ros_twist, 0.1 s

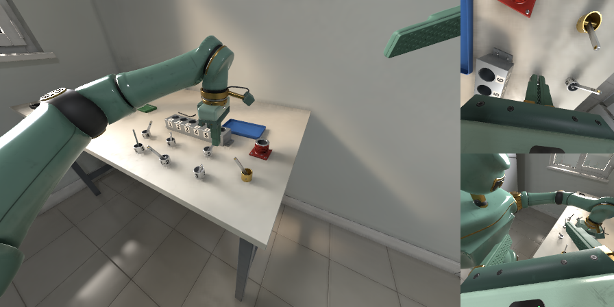R 454 -79 292, -34 89 -31, 83 44 34, 110. L 634 218 63, 1 4 -100, -100 -8 -1, 3. Camera 284 32 315, 74 29 -61, 37 -93 0

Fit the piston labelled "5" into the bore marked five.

right_twist: {linear: {x: 0.000, y: 0.000, z: 0.000}, angular: {x: 0.00, y: 0.00, z: 0.00}}
right_gripper: {position: 0.110}
left_twist: {linear: {x: 0.023, y: 0.011, z: 0.083}, angular: {x: -0.24, y: -0.13, z: 0.39}}
left_gripper: {position: 0.000}
